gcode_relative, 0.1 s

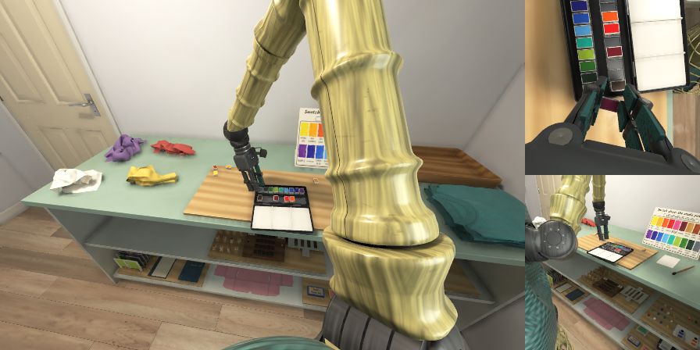R 604 -430 80, -30 -13 -95, -40 92 0, 29. Base. Head -40 36. Camera 117 -57 572, 62 -52 -59, -64 -77 0

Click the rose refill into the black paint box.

G91 G1 X-20.4 Y-14.6 Z-1.2 A0.0 B0.0 C5.0 S18.0
